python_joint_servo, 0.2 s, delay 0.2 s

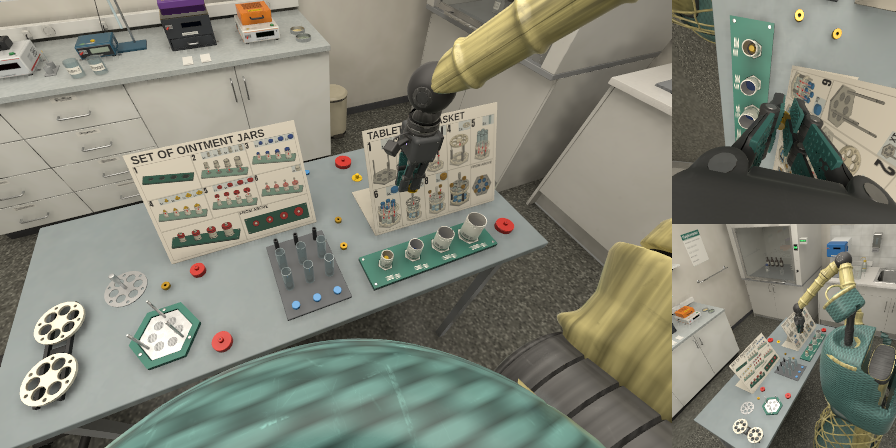R joints 156 38 2 126 -58 -42 -48, 567 -369 1098, 0 0 -100, 99 -12 0, 10. Torso joints 759. Base. Head -20 51. Camera 121 -26 1602, 59 -21 -78, -34 -94 0
arm.servo_j([2.726, 0.655, 0.041, 2.206, -1.020, -0.739, -0.835])
arm.gripper.move(0.010)
torso.move(0.759)
base.move(0.000, 0.000, 0.000)
head.move(-0.343, 0.896)

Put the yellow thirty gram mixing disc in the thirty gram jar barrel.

arm.servo_j([2.656, 0.602, -0.043, 2.348, -1.218, -0.537, -0.720])
arm.gripper.move(0.000)
